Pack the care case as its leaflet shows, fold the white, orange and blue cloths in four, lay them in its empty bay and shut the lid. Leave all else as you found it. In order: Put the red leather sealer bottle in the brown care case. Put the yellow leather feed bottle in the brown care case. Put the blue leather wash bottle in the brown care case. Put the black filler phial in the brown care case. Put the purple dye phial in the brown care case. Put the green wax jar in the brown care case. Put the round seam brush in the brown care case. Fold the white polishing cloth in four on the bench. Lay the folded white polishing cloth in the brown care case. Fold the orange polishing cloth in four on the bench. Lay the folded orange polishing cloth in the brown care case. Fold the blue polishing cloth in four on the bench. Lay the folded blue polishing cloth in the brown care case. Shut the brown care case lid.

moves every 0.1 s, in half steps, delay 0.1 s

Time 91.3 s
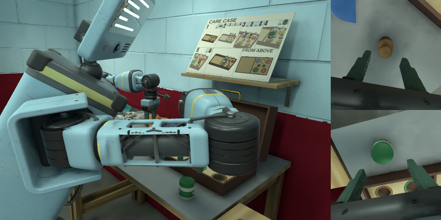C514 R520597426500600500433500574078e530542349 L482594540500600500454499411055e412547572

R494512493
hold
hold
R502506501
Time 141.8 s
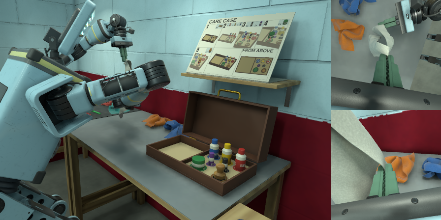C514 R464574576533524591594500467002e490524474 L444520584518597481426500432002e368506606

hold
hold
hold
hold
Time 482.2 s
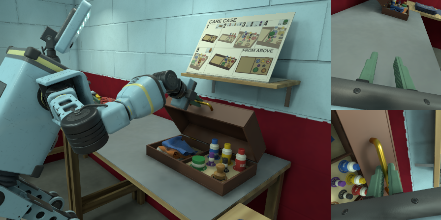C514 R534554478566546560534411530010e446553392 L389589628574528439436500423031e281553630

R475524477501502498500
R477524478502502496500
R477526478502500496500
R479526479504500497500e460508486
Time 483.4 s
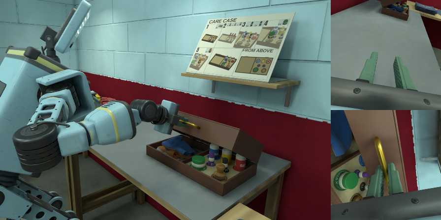C514 R520571466570536562527407524010e422560383 L389589628574528439436500423031e281553630

R487536485504500497500
R489536486
R489536486503500499500
R491538487503500499500e479498497
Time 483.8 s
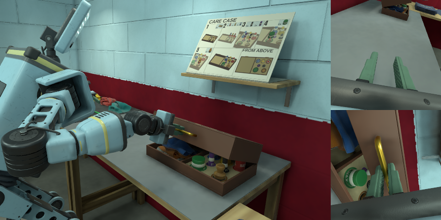C514 R516578463570533563525406522010e415562383 L389589628574528439436500423031e281553630

R493538488503500499500
R494536488503502499500
R497528492501502498500
R499518493e492514503
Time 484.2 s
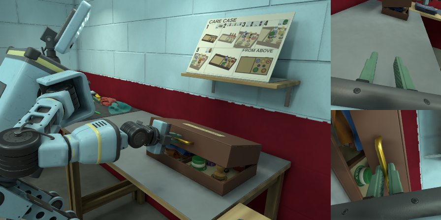C514 R514585461571530563523405520010e412563383 L389589628574528439436500423031e281554630

R502508496500500500500e496512503
R504504497
hold
hold
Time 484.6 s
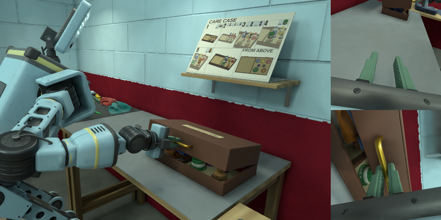C514 R513587461571530563522404520010e411565383 L389589628574528439436500423031e281553630

R504504497
R504506497
R502512496502500501500
R501518494
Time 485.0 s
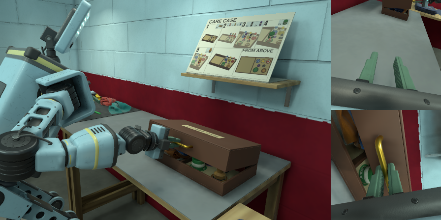C514 R513588460571529564522404519010e410565383 L389589628574528439436500423031e281553630

R501520494
R501520494501502498500e493522506
R501522494e490528506
R501520494e492526507
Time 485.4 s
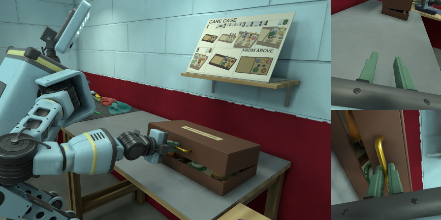C514 R512592460572527564520404518010e408568384 L389589628574528439436500423031e281554630

R503520495502500501500e493522506
R503522495503500499500e495520506
R503522495
R503520495
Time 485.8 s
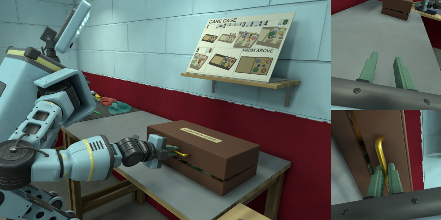C514 R512596459572526564519403517010e406573385 L389589628574528439436500423031e281553630

R504514495500500500500
R504510495
hold
hold
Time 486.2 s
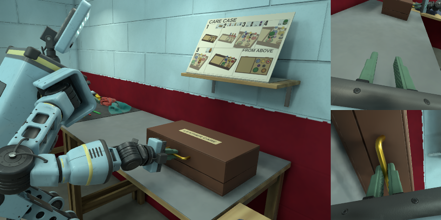C514 R511598459572525565519403517010e405576386 L389589628574528439436500423031e281553630

hold
R505502498
hold
R505506498
R503508499
hold
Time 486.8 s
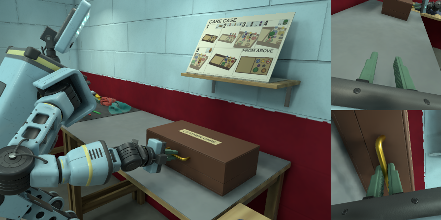C514 R511599459572525564519403517010e405577386 L389589628574528439436500423031e281553630

R504508500
hold
hold
hold
R503506499499500502506
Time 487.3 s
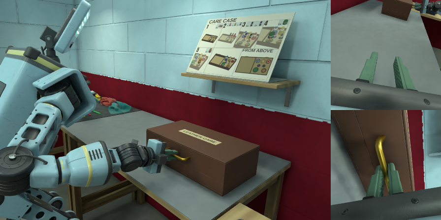C514 R511599459572525564518403517010e405577386 L389589628574528439436500423031e281553630

R503504499499500502520
hold
R502498501500500500507
hold
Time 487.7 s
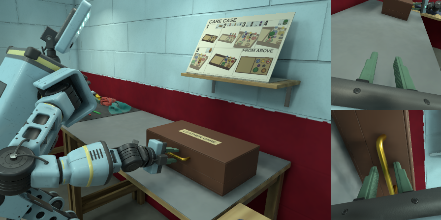C514 R512599459572526564519403517032e405577386 L389589628574528439436500423031e281553630

hold
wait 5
R495500496
R489498490500500500505
R479492483
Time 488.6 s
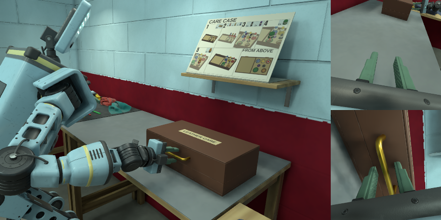C514 R511599458572526564519403517032e403578387 L389589628574528439436500423031e281553630

R472488475500500500509
R469482472499500502500
R470476475497500505507
R475470479495500506500
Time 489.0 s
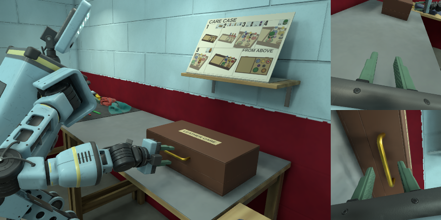C514 R505596453572527564520404518050e394578387 L389589628574528439436500423031e281553630

R478466481492500507507
R481462484492500507500e490440484
R482464487494500508500e488448488
R486474491495500506500e490466493
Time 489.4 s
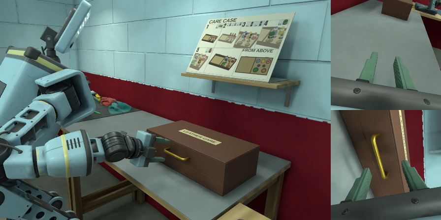C514 R501588449570534562525406523058e391567385 L389589628574528439436500423031e281553630

R493484492e496482498
R497492496499500502500e496492498
R498498499500500500503
hold
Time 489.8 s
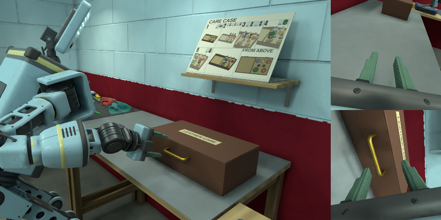C514 R499585448570537561528407525058e390564384 L389589628574528439436500423031e281553630

hold
hold
hold
hold
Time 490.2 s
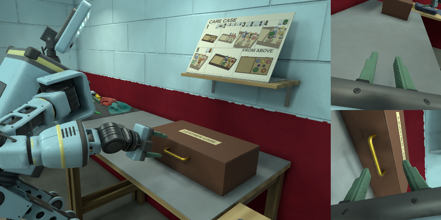C514 R499585448570537562528407524061e390564384 L389589628574528439436500423031e281553630

hold
hold
hold
hold
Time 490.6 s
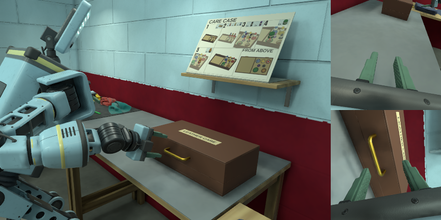C514 R499585448570537562528407524061e390564384 L389589628574528439436500423031e281553630

hold
hold
hold
hold
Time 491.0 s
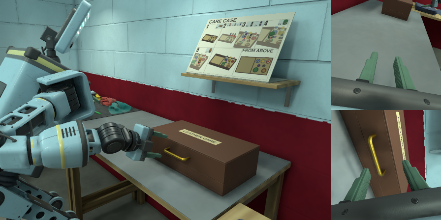C514 R499585448570537562528407524061e390564384 L389589628574528439436500423031e281553630

done
